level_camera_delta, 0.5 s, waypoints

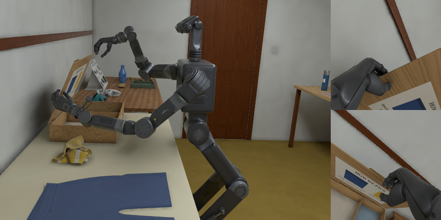R -387 175 2032, -43 90 -2, -90 -44 -6, 20, tips 15 29 124, 21 64 125, 4 64 126, -13 65 122, -27 67 109. L -528 360 1721, -39 -31 87, 83 28 48, 14, tips 15 -32 124, 21 -61 126, 4 -61 125, -12 -62 121, -28 -64 109. Base. Camera 1447, 1 24 97, 100 -5 0

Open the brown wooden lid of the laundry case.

R513529513499500498499t500500500i500500500l500500500 L479494499500499486486t500496499i500500500m500500500r500500500l500500500 B500500500
